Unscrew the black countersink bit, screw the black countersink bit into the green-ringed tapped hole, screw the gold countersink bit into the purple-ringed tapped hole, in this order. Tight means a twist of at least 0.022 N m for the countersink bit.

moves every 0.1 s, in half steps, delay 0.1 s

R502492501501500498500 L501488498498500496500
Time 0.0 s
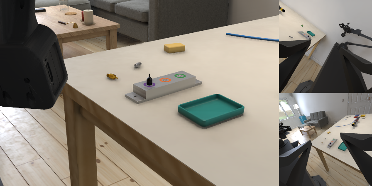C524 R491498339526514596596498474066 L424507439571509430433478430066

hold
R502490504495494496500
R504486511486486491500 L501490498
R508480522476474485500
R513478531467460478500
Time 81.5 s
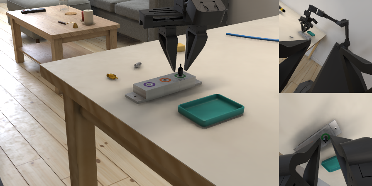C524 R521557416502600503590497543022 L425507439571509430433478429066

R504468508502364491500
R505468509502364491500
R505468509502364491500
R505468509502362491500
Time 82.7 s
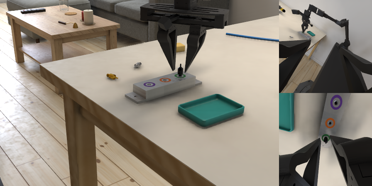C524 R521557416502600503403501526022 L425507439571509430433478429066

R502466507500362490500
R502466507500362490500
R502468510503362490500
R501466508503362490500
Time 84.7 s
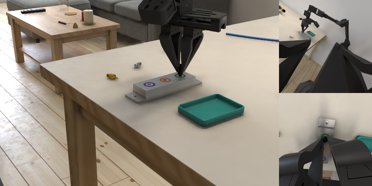C524 R521558416503600503583499444009 L425507439571509430433478429066

R502462510508526499500
R504466511510574500500
R503466513512618505500
R503466513512642505500
R504466514512648505500
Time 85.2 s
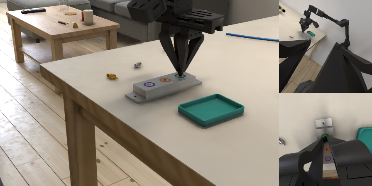C524 R521558416502600503551502414009 L425507439571509430433478429066

R504466514512650505500
R505468512512648505500
R505468512512648505500
R505468512511648506500
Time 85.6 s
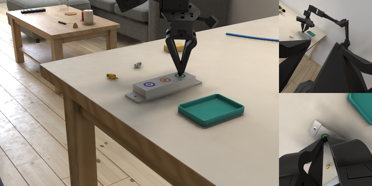C524 R521558416502600504467504406009 L425507439571509430433478429066

R507468511511648506500
R508468512511648506500
R508468512509648505500
R507466511509650505500
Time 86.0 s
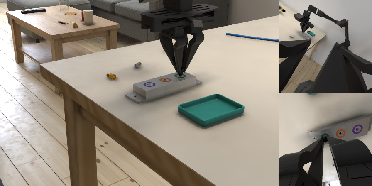C524 R521558417502600504406503465009 L425507439571509430433478429066

R508466509509650505500
R508466509512648505500
R508466509512648505500
R506466508512648505500
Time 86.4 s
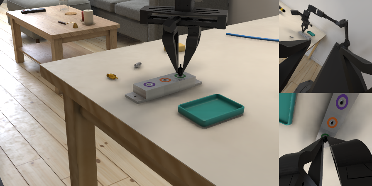C524 R521558417502600503413500550009 L425507439571509430433478429066

R506466508512648505500
R505466507512648505500
R505466507512648505500
R504466508512648505500
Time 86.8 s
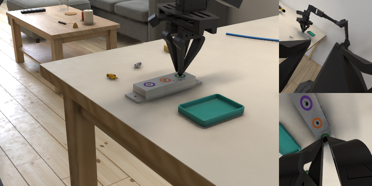C524 R522558416502600503483497598009 L425507439571509430433478429066

R502466507512648505500
R502466507512648505500
R502466507512650505500
R504466508512650505500
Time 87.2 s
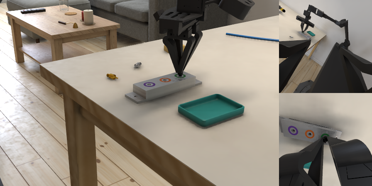C524 R522558416502600503564497576009 L425507439571509430433478429066

R502466510513648503500
R502466510512638502500
R502466510512618502500
R502466510510586500500
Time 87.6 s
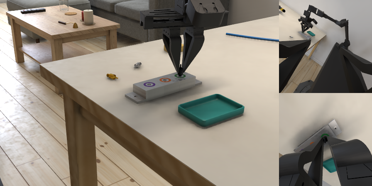C524 R521558416502600503600498502009 L425507439571509430433478429066

R505466509510548498500
R505466509
hold
hold
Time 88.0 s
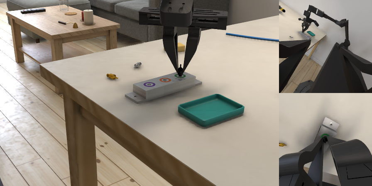C524 R521558416502600503596499473009 L425507439571509430433478429066

R505466509508500496513
hold
hold
hold
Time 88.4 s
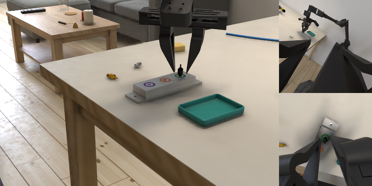C524 R521558416502600503596499473022 L425507439571509430433478429066

R504464508507474495500
R505462507505426494500
R505460507505382491500
R505456509505360488500
R505454509505354488500
